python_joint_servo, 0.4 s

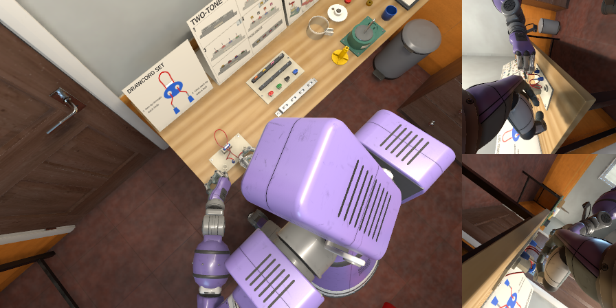R joints 5 35 -45 110 -141 -11 61, 350 -23 50, 99 14 -6, -15 98 -10, 0, tips 17 38 107, 19 51 108, 7 45 62, -11 43 56. L joints 2 50 -28 127 29 -23 -62, 355 130 49, 77 0 -64, 1 100 0, 5, tips 18 -32 107, 18 -61 108, 7 -44 74, -10 -40 66. Torso joints 469. Base. Camera 229 145 1038, 14 -13 -98, -68 -73 0
right.servo_j([0.090, 0.613, -0.779, 1.927, -2.462, -0.192, 1.067])
right.gripper.move(0.000)
right.move_thumb(0.017, 0.038, 0.107)
right.move_index(0.019, 0.051, 0.108)
right.move_middle(0.007, 0.045, 0.062)
right.move_ring(-0.011, 0.043, 0.056)
left.servo_j([0.035, 0.881, -0.483, 2.223, 0.503, -0.401, -1.086])
left.gripper.move(0.005)
left.move_thumb(0.018, -0.032, 0.107)
left.move_index(0.018, -0.061, 0.108)
left.move_middle(0.007, -0.044, 0.074)
left.move_ring(-0.010, -0.040, 0.066)
torso.move(0.469)
base.move(0.000, 0.000, 0.000)

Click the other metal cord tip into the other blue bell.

right.servo_j([0.101, 0.617, -0.795, 1.905, -2.461, -0.210, 1.074])
right.move_thumb(0.020, 0.058, 0.095)
right.move_index(0.023, 0.035, 0.096)
right.move_middle(0.006, 0.045, 0.062)
left.servo_j([0.037, 0.881, -0.483, 2.223, 0.503, -0.403, -1.086])
left.gripper.move(0.006)
